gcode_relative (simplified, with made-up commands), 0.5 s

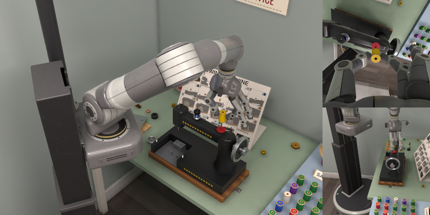R 501 4 341, 0 -1 -100, 71 -71 1, 23, tips 0 -26 175, 30 97 176, 0 21 177, -30 95 176. Base. Camera -83 -1069 1321, 24 75 -62, 95 -32 -2

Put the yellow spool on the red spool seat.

G91 G1 X-0.3 Y0.2 Z-34.2 A0.0 B0.0 C0.0 S8.7
